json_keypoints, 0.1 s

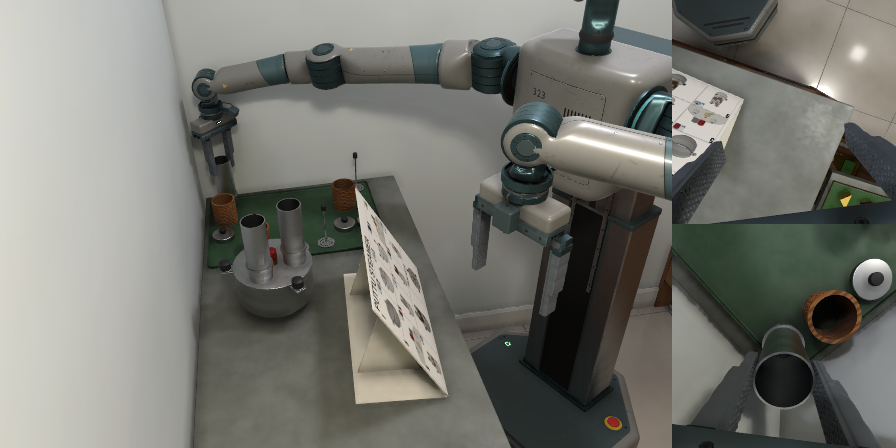R 565 -816 144, 0 0 -100, 97 24 0, 56. L 548 250 398, 0 0 -100, 0 100 0, 128. Base. Camera 1173 715 1050, -45 -68 -58, -82 58 -5
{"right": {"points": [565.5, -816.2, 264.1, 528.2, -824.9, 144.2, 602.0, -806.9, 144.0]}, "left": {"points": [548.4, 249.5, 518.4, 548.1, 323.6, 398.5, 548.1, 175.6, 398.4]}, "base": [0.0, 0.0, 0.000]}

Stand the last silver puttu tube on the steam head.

{"right": {"points": [565.4, -815.8, 308.0, 533.2, -823.4, 188.0, 597.2, -807.8, 188.0]}, "left": {"points": [548.3, 249.7, 518.5, 548.0, 323.7, 398.5, 548.0, 175.7, 398.5]}, "base": [0.0, -0.1, 0.000]}
